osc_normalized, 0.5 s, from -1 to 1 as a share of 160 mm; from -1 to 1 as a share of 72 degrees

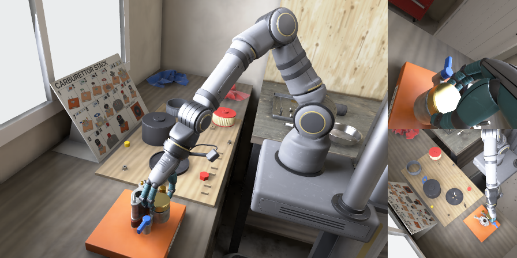R 389 313 945, 0 0 -100, 47 88 0, 44, tips 13 11 104, 19 67 105, 6 68 105. Base. Camera 209 779 1430, 21 -84 -49, -95 -29 9

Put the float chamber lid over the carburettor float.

[-0.001, 0.001, -0.008, 0.000, 0.000, 0.000, -0.20, -0.004, -0.097, 0.012, 0.008, 0.063, 0.006, 0.001, 0.066, 0.012, 0.000, 0.000, 0.000]
